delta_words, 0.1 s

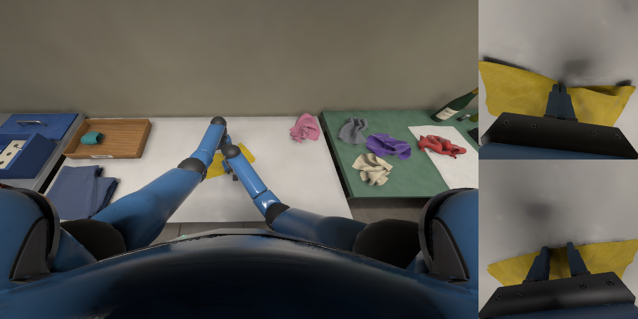R -42 811 398, -5 99 11, -93 0 -38, 35. L -88 810 509, 6 99 -14, 92 0 38, 2. Base. Head 0 60. Camera 826, 0 87 50, 100 0 0

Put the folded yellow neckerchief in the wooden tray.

R down 1 close 4 L down 1 tipaway 0 close 2 B500500500
